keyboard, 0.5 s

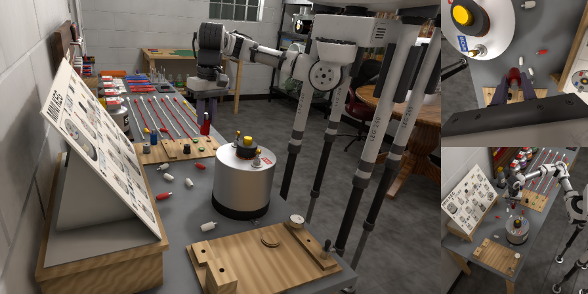R -21 285 767, -1 100 0, -79 -1 -61, 26. Base. Camera 518, 3 43 90, 100 -7 0

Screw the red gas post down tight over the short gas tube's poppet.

> d78 r39 s66 q19 x6
